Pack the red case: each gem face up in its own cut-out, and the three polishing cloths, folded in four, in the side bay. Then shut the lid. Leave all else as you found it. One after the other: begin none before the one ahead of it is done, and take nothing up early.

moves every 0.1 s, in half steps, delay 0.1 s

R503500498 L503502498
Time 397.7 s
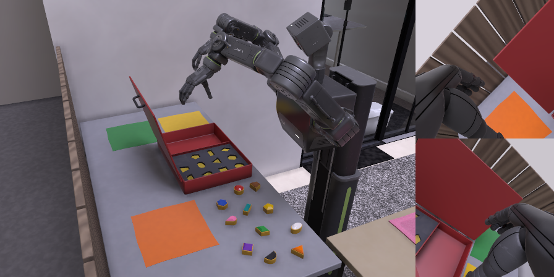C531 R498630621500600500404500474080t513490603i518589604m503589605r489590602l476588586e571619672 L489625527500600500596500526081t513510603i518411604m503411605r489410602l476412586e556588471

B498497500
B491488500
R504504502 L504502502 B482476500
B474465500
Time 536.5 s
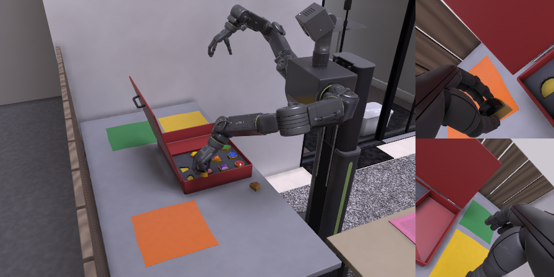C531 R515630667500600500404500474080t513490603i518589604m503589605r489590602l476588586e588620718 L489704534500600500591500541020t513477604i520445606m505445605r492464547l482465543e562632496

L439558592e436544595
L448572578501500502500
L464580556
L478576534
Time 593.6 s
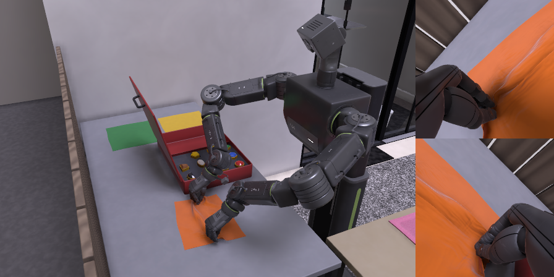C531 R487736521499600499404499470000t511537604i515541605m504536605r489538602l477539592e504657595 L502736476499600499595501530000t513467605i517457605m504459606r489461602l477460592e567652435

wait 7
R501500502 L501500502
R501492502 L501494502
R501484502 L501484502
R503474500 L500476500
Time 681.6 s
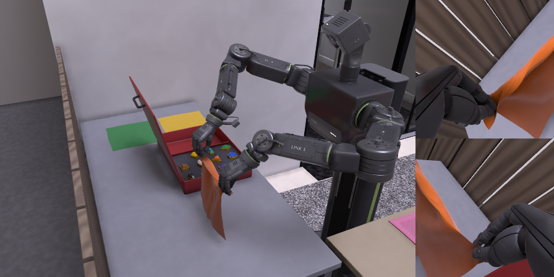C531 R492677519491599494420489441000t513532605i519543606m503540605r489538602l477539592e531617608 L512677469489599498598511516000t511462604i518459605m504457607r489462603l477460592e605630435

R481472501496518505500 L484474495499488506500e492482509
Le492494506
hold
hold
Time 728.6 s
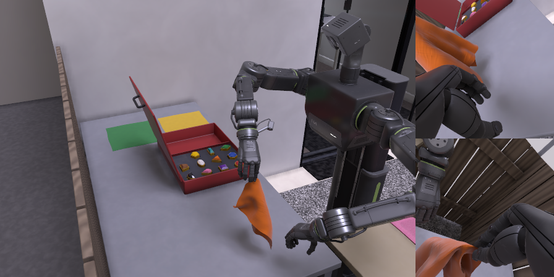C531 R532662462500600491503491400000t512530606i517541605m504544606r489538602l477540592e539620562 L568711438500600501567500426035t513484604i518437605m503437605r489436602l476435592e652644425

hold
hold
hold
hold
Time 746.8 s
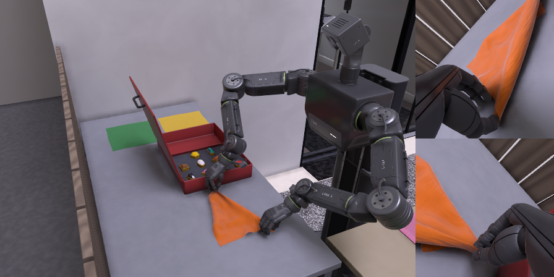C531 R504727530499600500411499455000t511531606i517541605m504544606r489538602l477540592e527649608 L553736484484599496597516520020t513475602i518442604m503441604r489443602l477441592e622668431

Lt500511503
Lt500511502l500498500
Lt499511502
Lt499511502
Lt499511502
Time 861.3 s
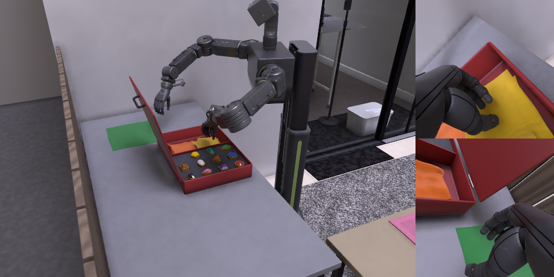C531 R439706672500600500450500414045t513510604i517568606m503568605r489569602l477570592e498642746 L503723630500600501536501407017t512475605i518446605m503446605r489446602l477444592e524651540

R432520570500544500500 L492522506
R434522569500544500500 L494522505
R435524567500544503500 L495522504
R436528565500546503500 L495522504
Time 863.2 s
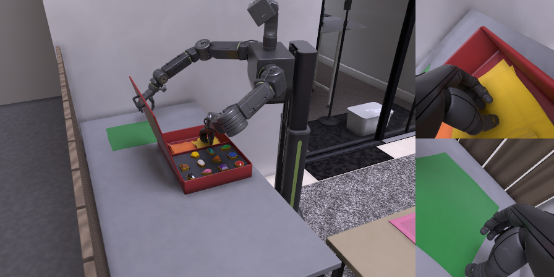C531 R413717698499600500409499459045t513510604i517568606m503568605r489569602l477570592e496647741 L500732631500600501537501407017t512475605i518446605m503446605r489446602l477444592e522657543

hold
hold
hold
L503502500
hold
L503504500
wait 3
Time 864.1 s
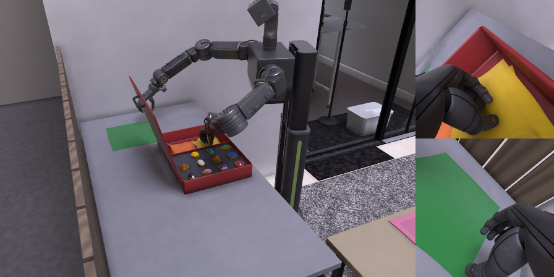C531 R413717697499600500409499459045t513510604i517568606m503568605r489569602l477570592e496647741 L500732631500600501537501407017t512475605i518446605m503446605r489446602l477444592e522657543

L501504502
L501504504
L499504508
L497502512
L495502514
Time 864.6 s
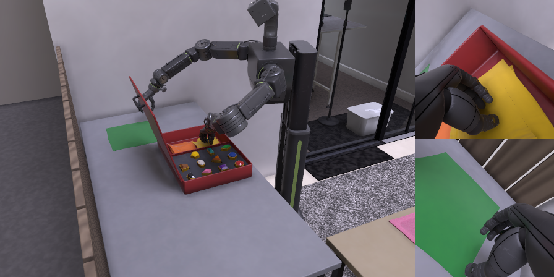C531 R413717697499600500409499459045t513510604i517568606m503568605r489569602l477570592e496647741 L500733632500600501537501407017t512475605i518446605m503446605r489446602l477444592e521658543

L495502516
L495504516
L496504515
L496504515
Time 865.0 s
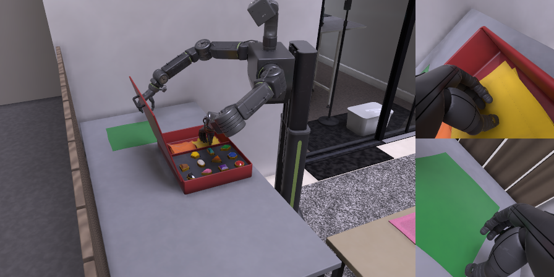C531 R413717698499600500409499459045t513510604i517568606m503568605r489569602l477570592e496647741 L499733634500600501537501407017t512475605i518446605m503446605r489446602l477444592e519659545

hold
hold
hold
hold
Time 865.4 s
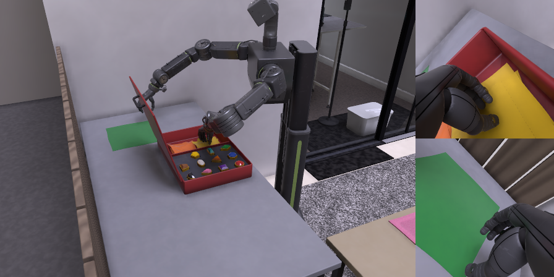C531 R413717698499600500409499459045t513510604i517568606m503568605r489569602l477570592e496647741 L499733636500600501537501407017t512475605i518446605m503446605r489446602l477444592e518659546

hold
L503506500
L503510500
L501512502
L501510502
Lm500500501
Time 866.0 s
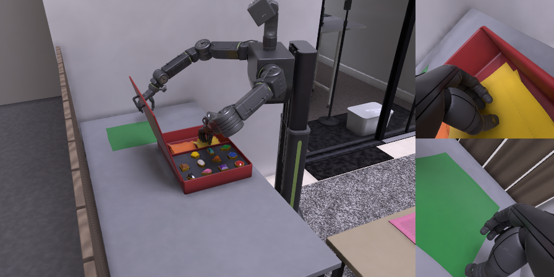C531 R413717698499600500409499459045t513510604i517568606m503568605r489569602l477570592e496647741 L499734636500600501537501407016t512475605i518446605m503446605r489446602l477444592e518660547

hold
Lm500500501
L502504499i500500501
R502500499
Lt501499499
hold
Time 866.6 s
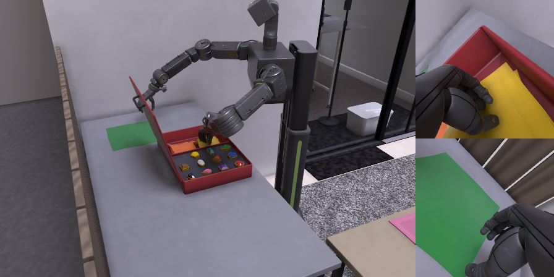C531 R413717697499600500409499459045t513510604i517568606m503568605r489569602l477570592e496647741 L499734636500600501536501407015t513475604i518447606m503447605r489446602l477444592e518660547

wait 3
L499504506t500500501i500499500
L497502510m501499500
L496502515
L494502519i500498500
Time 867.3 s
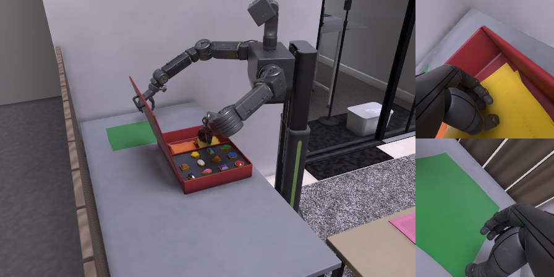C531 R413717697499600500409499459045t513510604i517568606m503568605r489569602l477570592e496647741 L498734636500600501537501407015t513475605i518448605m504447605r489446602l477444592e518660547

L494502519
L494502519
Lt499500499m499498501
hold
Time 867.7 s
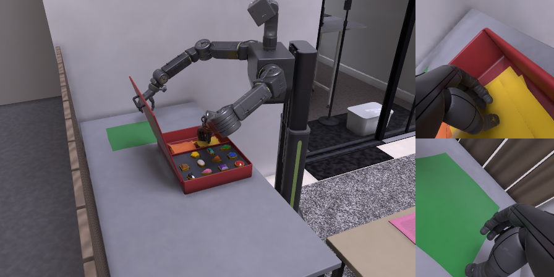C531 R413717697499600500409499459045t513510604i517568606m503568605r489569602l477570592e496647741 L497734639500600501537501407015t513475605i518447605m504447605r489446602l477444592e516661549

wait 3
L503504500
L508504501
L514502502
L517502503t501500500
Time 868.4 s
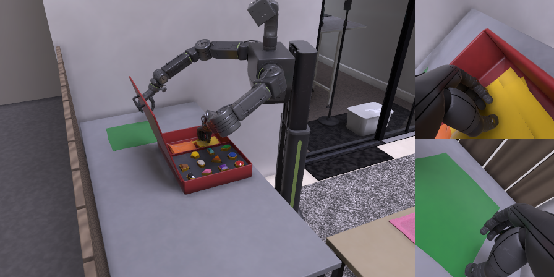C531 R413717697499600500409499459045t513510604i517568606m503568605r489569602l477570592e496647741 L497734640500600501537501407016t512475604i518446605m503447605r489446602l477444592e516662550

L520504503m500498501
L518504501m500498501
L517502503
hold
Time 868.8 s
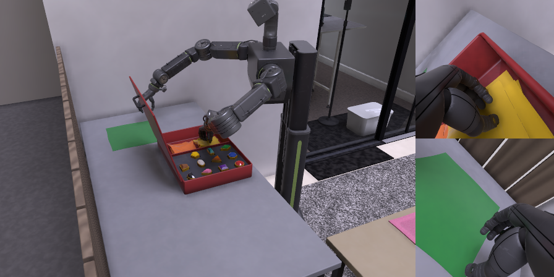C531 R413717697499600500409499459045t513510604i517568606m503568605r489569602l477570592e496647741 L500734640500600501537501407016t513475604i518446605m503446605r489446602l477444592e516663549

Li500501500
hold
Lm500500501
hold
Lm501500500
hold
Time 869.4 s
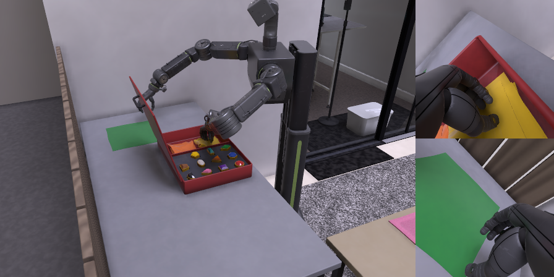C531 R413717697499600500409499459045t513510604i517568606m503568605r489569602l477570592e496647741 L501734640500600501537501407016t513475604i518447605m504446606r489446602l477444592e517663549

L502492499
R501500502 L502472499
L502452499500498503500
R500502503 L502440499500496503500m499501499
L500438500t500506500i500493500m499494499r500494500l500494500
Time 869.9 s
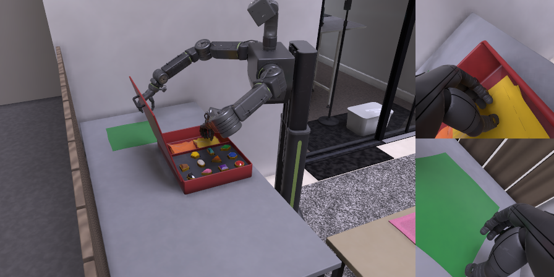C531 R413717698499600500409499459045t513510604i517568606m503568605r489569602l477570592e496647741 L501728640499600501537501407016t513475604i518447605m504446605r489446602l477444592e517660548

R500504503 L499440498500494500500t500512501i500488500m500488500r500488500l500489500
L496446498500494500500t500514500i500486500m500487500r500487500l500489500
R501504502 L494452499500492500500l500493500
R501506502 L489456506500488500500m500496500l500495500
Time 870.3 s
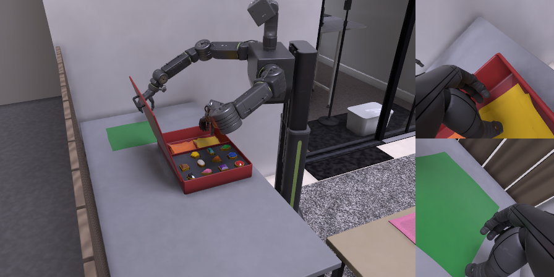C531 R413717698499600500409499459045t513510604i517568606m503568605r489569602l477570592e496647741 L500719640499600501540501408043t513488604i518433605m503433605r489433602l477432592e517656547

R501506502498502501500 L476458515500482500500
R500506503 L462460526500474500500e472486526
R500506503 L447464536500468500500e461488538
R500508503 L434468546500462500500
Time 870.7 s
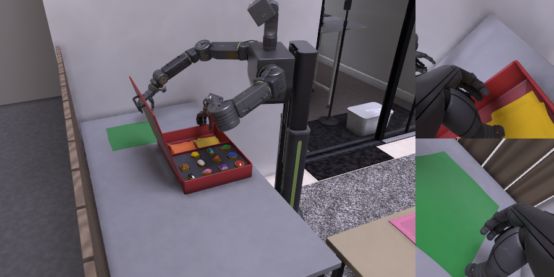C531 R412718698499600499408499460045t513510604i517568606m503568605r489569602l477570592e496648741 L495713643499600500550501414046t513490604i518431605m503432605r489432602l477429592e514654549

R498508501 L426472552500458500500
R500508500 L421478551501456502500
R500508500 L420486549501456502500
R500508500 L414494546501454502500
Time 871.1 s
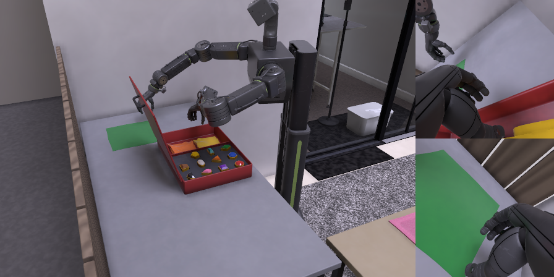C531 R412719699499600499408499460045t513510604i517568606m503568605r489569602l477570592e495648740 L485710650500600500566500425046t513490604i518431605m503432605r489432602l477429592e508654556

R500508500500502500500 L407502546501452502500
R500508500 L398508548501450502500e460512581
R500508500 L392516545501448502500
R498510501 L388520543500448503500
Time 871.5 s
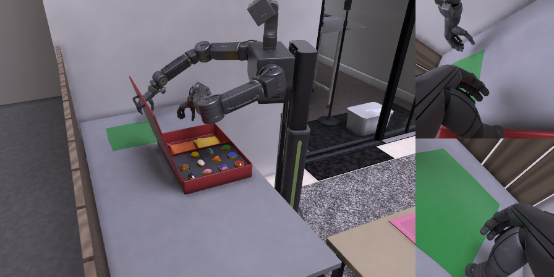C531 R412720699499600499408499460045t513510604i517568606m503568605r489569602l477570592e495649739 L468710658500600501584500446046t513490604i518431605m503431605r489432602l477429592e500657570

R498512501 L387522536500448503500
R499514498 L393524524500450503500
R499514498500502500500 L400526509500452503500e485514568
R499516498 L409530495501456502500e490512554
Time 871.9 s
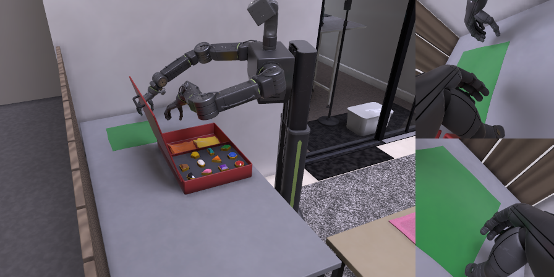C531 R411722699499600499408499461045t513510604i517568606m503568605r489569602l477570592e495650738 L451713662500600500596500471046t513490604i518431605m503431605r489432602l477429592e497660583

R499516498 L416536480500458503500
R499520498 L421542471500458503500
R498522497501502502500 L422548465500460503500
R499524498 L428552463500464503500
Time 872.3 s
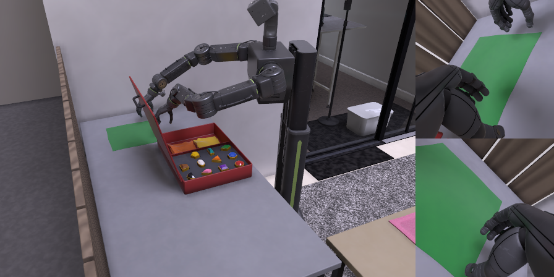C531 R411725699499600499408499461045t513510604i517568606m503568605r489569602l477570592e495652737 L439718659500600500600500492046t513490604i518431605m503431605r489432602l477429592e496662590

R499524498 L435556466500468503500
R499524498 L447554469500474503500
R498524497500502500500 L459552475500480503500
R498526497 L473548480
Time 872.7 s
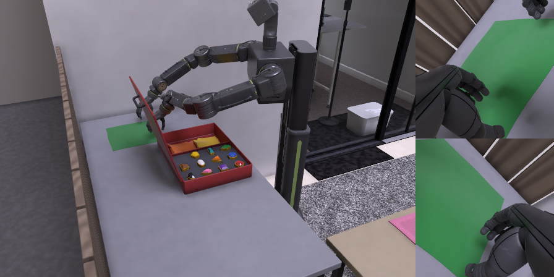C531 R410729699499600500407499462045t513510604i517568606m503568605r489569602l477570592e494655735 L429726655499600500600501507046t513490604i518431605m503431605r489432602l477429592e497666596

R498528497 L481544484498492501500
R499528498 L488542487
R499530498500502500500 L493538490
R498524497 L497532492
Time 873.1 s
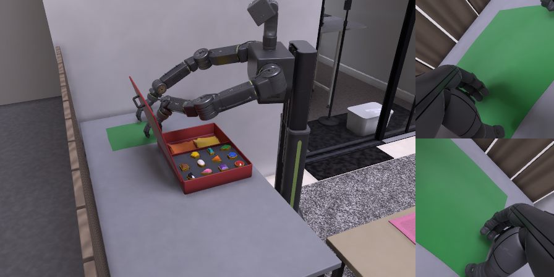C531 R409732698499600499407499463045t513510604i517568606m503568605r489569602l477570592e494657733 L427732653499600500599501511046t513490604i518431605m503431605r489432602l477429592e497668599

hold
L500510497
hold
hold
